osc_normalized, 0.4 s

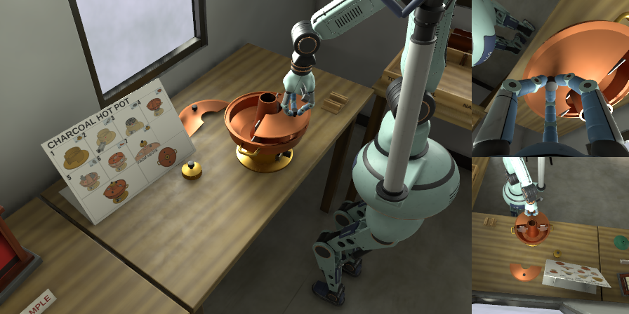R 264 171 1066, 1 0 -100, 98 19 1, 15, tips 0 -14 145, 14 9 146, -14 8 146. Base. Camera -180 1103 1888, 41 -57 -71, -81 -59 0

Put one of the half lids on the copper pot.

[0.027, -0.002, -0.099, 0.024, -0.051, 0.040, 0.58, 0.000, 0.000, 0.000, 0.000, 0.000, 0.000, 0.000, 0.000, 0.000, 0.000, 0.000, 0.000]
